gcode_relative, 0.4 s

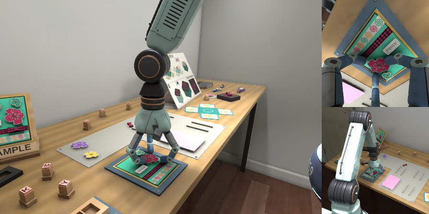R 453 86 9, 0 1 -100, 100 6 0, 47, tips 0 -31 132, 27 16 133, -27 16 132. Base. Camera 247 502 308, 38 -87 -31, -91 -41 2

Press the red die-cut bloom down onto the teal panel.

G91 G1 X2.0 Y2.0 Z0.0 A0.0 B0.0 C0.0 S46.6
